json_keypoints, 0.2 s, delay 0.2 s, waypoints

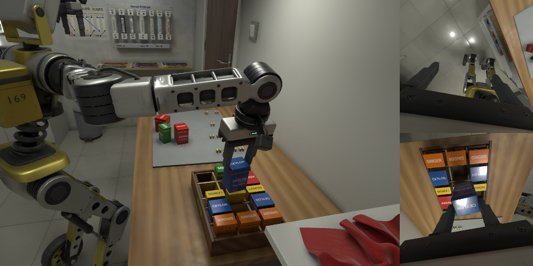R 136 -691 195, 11 15 -98, -80 59 0, 49. L 325 240 411, 0 0 -100, 0 -100 0, 110. Base. Camera -294 -850 507, 75 47 -47, 55 -83 4
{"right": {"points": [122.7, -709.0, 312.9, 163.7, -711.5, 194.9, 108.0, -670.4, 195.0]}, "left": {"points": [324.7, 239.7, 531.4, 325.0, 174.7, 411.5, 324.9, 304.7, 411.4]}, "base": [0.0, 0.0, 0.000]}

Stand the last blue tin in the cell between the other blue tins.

{"right": {"points": [112.4, -735.7, 292.8, 148.3, -741.0, 174.6, 105.2, -700.1, 174.6]}, "left": {"points": [324.9, 240.2, 531.4, 325.1, 175.3, 411.4, 325.0, 305.3, 411.5]}, "base": [0.1, 0.0, 0.000]}
